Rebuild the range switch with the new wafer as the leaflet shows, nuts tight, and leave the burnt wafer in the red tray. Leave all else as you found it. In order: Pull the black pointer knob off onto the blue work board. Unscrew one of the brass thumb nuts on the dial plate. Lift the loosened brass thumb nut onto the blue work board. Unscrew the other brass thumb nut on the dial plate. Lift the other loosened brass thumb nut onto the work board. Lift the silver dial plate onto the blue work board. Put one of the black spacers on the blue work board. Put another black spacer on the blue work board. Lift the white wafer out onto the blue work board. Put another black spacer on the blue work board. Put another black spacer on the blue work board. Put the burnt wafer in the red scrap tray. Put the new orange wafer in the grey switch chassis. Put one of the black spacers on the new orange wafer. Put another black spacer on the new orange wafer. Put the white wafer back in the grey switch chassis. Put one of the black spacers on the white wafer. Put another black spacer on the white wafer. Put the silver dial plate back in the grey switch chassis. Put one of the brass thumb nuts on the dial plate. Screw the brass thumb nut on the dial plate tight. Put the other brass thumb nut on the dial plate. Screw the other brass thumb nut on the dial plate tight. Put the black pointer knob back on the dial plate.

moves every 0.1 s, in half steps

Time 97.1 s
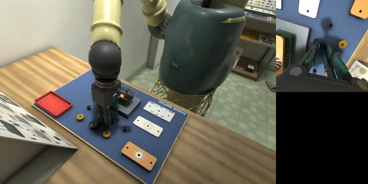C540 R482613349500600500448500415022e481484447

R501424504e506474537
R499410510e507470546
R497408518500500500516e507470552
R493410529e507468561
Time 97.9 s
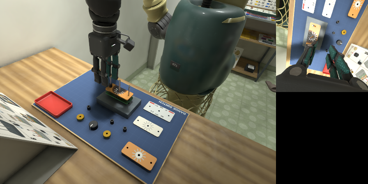C540 R480581365500600500448499415038e483471474

R486500583502500501500e490486574
R489512566e490494553
R494516542
hold
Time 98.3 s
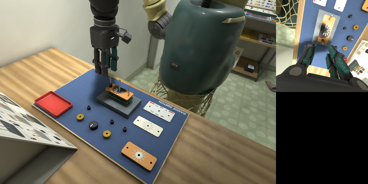C540 R478582380499600500448500415038e481469487

hold
hold
hold
R499524502500500500484
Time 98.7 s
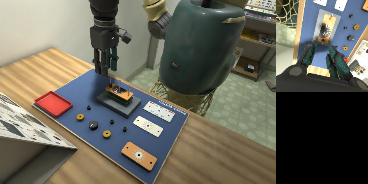C540 R478583380499600500448500415038e481469487

R499548502
R500560500e490512472
R502556499e488512471
R502542501e492508479
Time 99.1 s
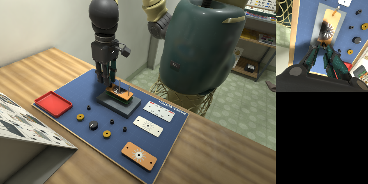C540 R478595380500600501448500415022e479471481

R500524500e497506489
R500510500e499502496
hold
hold
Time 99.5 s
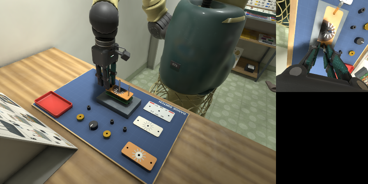C540 R477598380499600500448500415022e478472480

R502498501500500500478
hold
hold
R500500500
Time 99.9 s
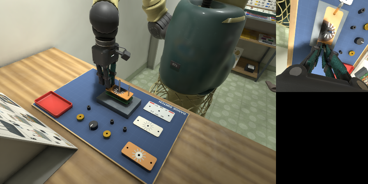C540 R478598380499600500448500415012e478472480

R500496500
R500478500
R500456500
R502436501e508490529
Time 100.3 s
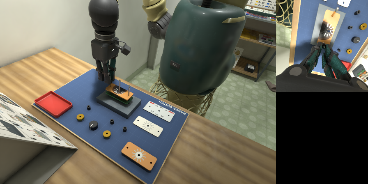C540 R477593380499600500448500415012e480471482

R499426496e507490531
R492440477e505496506
R487464452e500506471
R480496427e494518438
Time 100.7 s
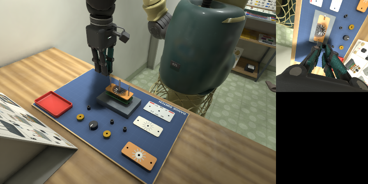C540 R476580375500600500448500415012e481470484

R477520416e488528421
R482550428e486532421
R486574444e484534426
R490590464e485534437
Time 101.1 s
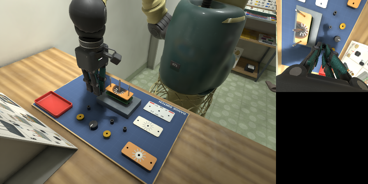C540 R471592359500600501447501415012e477477467

R494596477e485532445
R499594489e487530452
R499586498e489526461
R500562500e492520472
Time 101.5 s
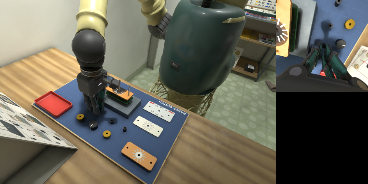C540 R471610357500600501448500415012e474484456

R502534501e496512484
R501514502e498504493
Re499502498
R500502500
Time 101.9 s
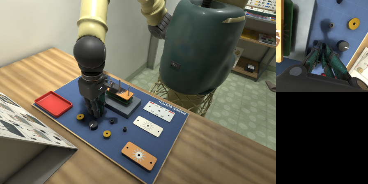C540 R471614357499600500448500415012e474485454

hold
R500502500500502500515
R500502500500502500510
hold
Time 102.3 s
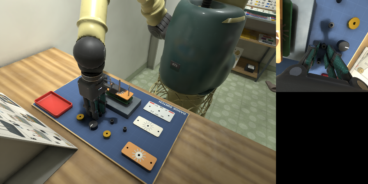C540 R471614357500600500447500415022e474485454

hold
R502492501
R502462501
R502428501e509478532
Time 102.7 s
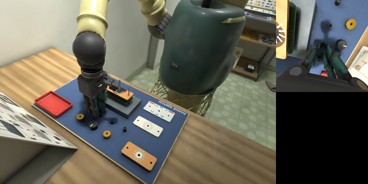C540 R471609357500600500447500415022e475484455

R505406504e512472543
R512402510500498500536e517468547
R525404520e524464551
R539412530e528462554
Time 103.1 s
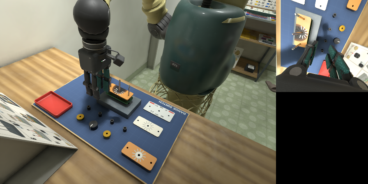C540 R474590359499600500448500415036e479476466

R558434544e532462553
R568464554e535466550
R564492550e530476538
R551510540e520484523
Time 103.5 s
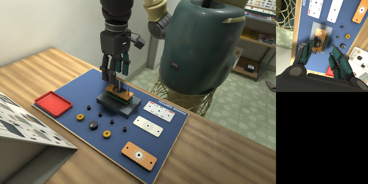C540 R487581370499600500447499415058e486469477

R527512521e508494507
hold
hold
hold
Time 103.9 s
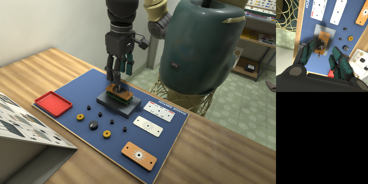C540 R490583372499600500447500415058e487468478

R500530500500500500496
R500558500e492512472
R500570500e487516465
R500564500e491514466
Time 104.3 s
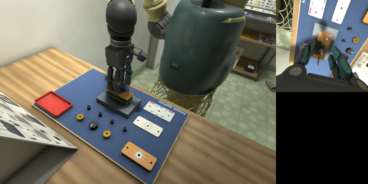C540 R490595372500600500448500415054e486470474

R502544501500500500500
R500524500
hold
R500502500
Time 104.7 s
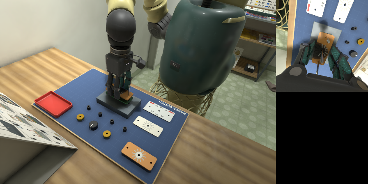C540 R490599373500600501448500415054e485471470

R502500501500500500460
R502500501500500500460
R500500500500500500460
R500500500500500500460
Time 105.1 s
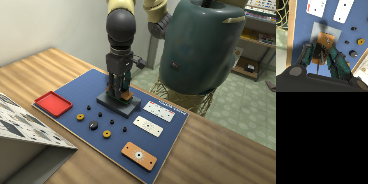C540 R490600373500600500448500415043e485471470

R500494500500500500490
R500472500500500500490
R500446500500500500490e504490528
R500426500e505488539
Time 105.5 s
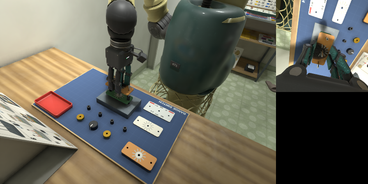C540 R490592373500600500448500415043e486470473

R494420498e505486539
R468438495498500501500e493494531
R434462489495500503500e479504523
R406486485494500505500e465516513
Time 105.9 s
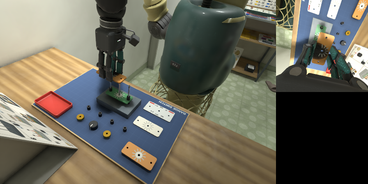C540 R480580371498600498448497415043e484469480

R394498483492500506500e460520507
R391500482492500506500e460520507
R393500483492500506500e462522503
R391500482492500506500e460524503
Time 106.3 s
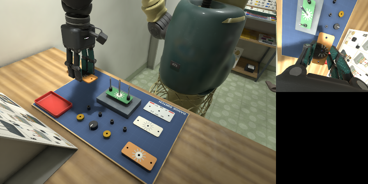C540 R456580367495600492448491415043e475474482

R391506482492500506500e458526500
R394522483492500506500e458530494
R403544483491500508500e460534488
R427570487491500508500e463532483
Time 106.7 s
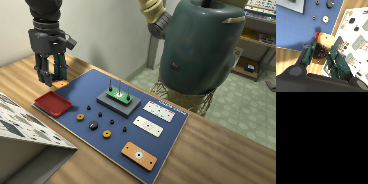C540 R434587364491599487448484416043e465481480

R450588491490500505500e470530476
R473592494492500506500e480524475
R490578497494500505500
R500546500495500503500
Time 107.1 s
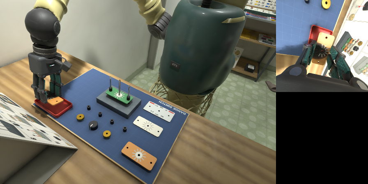C540 R429604363489598482449479417043e460487475

hold
R502500501
hold
hold
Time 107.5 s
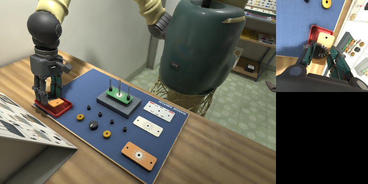C540 R429605363488597481449478417043e459487475

hold
R504520501
R504538501500502500500
R502536499
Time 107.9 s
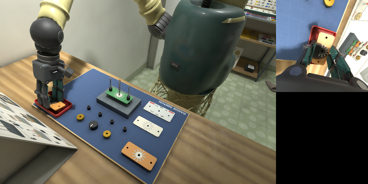C540 R429611363488598481448478417043e459488473

R502518499
hold
hold
hold
R500500500500500500515
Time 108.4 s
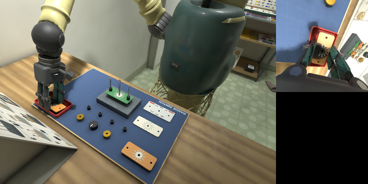C540 R430612363488597481448478417043e459488471

R500500500500500500505
hold
hold
R507484498502500501500e501496504
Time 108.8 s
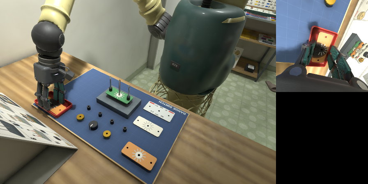C540 R430612363488597481448478417048e459488471

R515454492e507488511
R535444479502500499500
R567460464505500497500
R589480447507500496510e540490449
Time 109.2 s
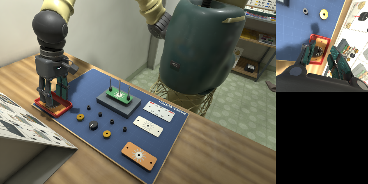C540 R438603359489598483448480417048e464485470

R596494443507500496500e539496441
R595500447507500496500e539498439
R595500447506500495500e541500439
R596500445506500495500e541502441
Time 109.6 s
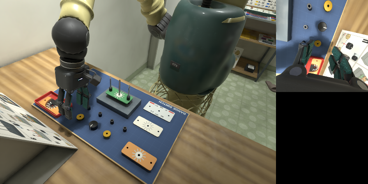C540 R458602347492599489447486416058e473484457

R594498444506500495500e541506441
R596500445506500495500e541508441
R595502447506500495500e542510442
R593500446506500495500e542512442
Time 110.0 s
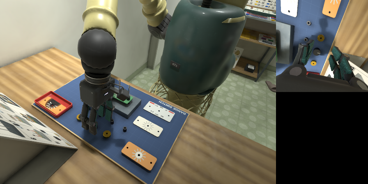C540 R477602336494600493447491416058e483485443

R596498445506500495500e544516442
R595500447506500495500e544518442
R595502447506498495500e544522442
R583508452506500495500e539524447
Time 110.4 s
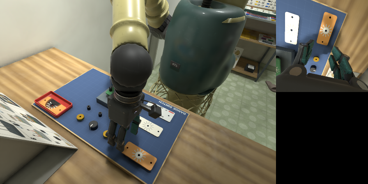C540 R498602324497600498447497415058e493489430

R566520461503500497500e531526453
R543522475501500496500
R517512491501500498500
hold
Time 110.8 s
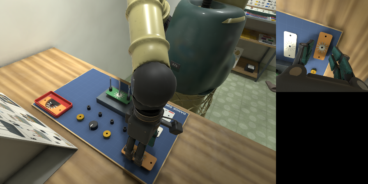C540 R510606316499600501447500415058e498493423

R499500502
R500500500
R500512500500500500496
R500532500
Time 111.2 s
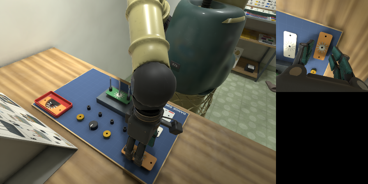C540 R510606316499600501447500415054e498494422

R500540500
R501530498
R500514500
hold
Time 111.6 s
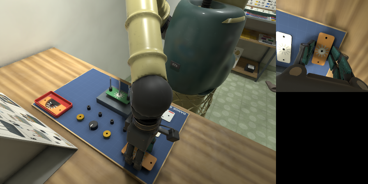C540 R510613316499600501447500415054e498496420

R500500500
R500498500500500500460
R500498500500500500460
R500500500500500500460
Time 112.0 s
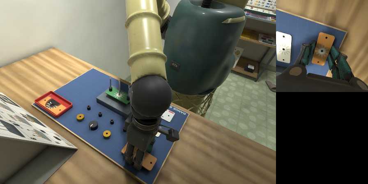C540 R510613316499600501447500415043e498496420

R500500500500500500460
R502496501500500500490
R502474501500500500490e495492511
R499446502500500500490e494482521
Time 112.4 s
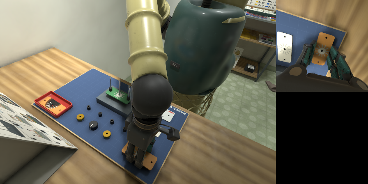C540 R510612316500600501447500415043e498495421

R496418507e499468533
R495402515e501460544
R489398530e498454556
R484408547e491454566
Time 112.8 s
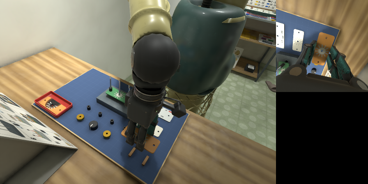C540 R509591320499600500447500415043e498487430

R475432570e481452578
R469458589e474454586
R465480598e471460590
R463494602e471466590
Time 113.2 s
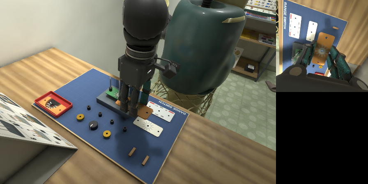C540 R502580338499600500447500415043e493477449

R463500604e471470591
R462502606502498501500e471474591
R463502604e473478590
R466506599e476484587
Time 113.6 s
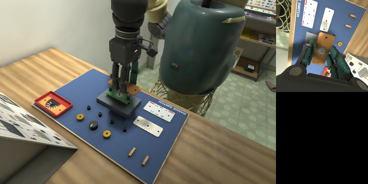C540 R494580361500600500448500415043e487471469

R473514576e482492561
R484522545
R492518519
hold
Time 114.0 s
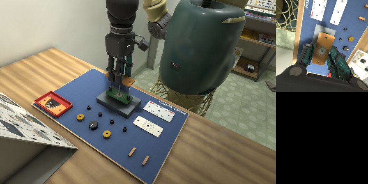C540 R490584372500600500448500415043e484470478

hold
hold
R500502500
R500504500
R500510500
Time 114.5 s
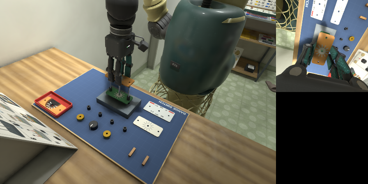C540 R490584372500600501448500415043e484470478

R502516501
R502524501
R500532500
R500544500e489510480
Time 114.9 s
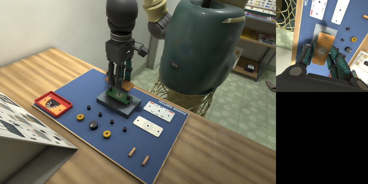C540 R490590373500600501448500415043e484470475

R500550500e488512478
R500546500e494510479
R500534500e496506484
R500516500
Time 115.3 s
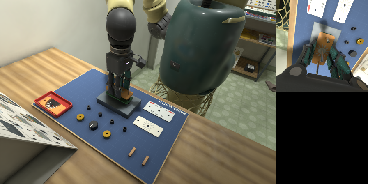C540 R490599372500600501448500415043e482473471

hold
hold
hold
R502502501500500500514
R502502501500500500511
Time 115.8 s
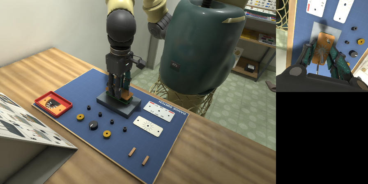C540 R490600373500600500448500415043e482473470

hold
hold
R500478500
R500442500
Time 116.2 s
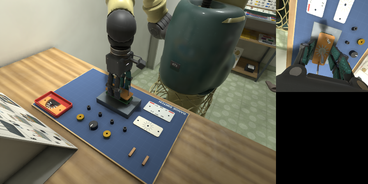C540 R490600373500600501448500415054e482472471

R500418500e506484542
R497418497e501488538
R476440482e495498515
R452468459e482514484
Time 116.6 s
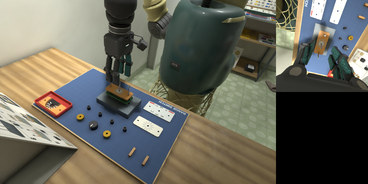C540 R489583372499600500448500415054e483470478

R433500445500500500484e470528460
R428534441e466538446
R440564451e466540440
R458588465e472540441
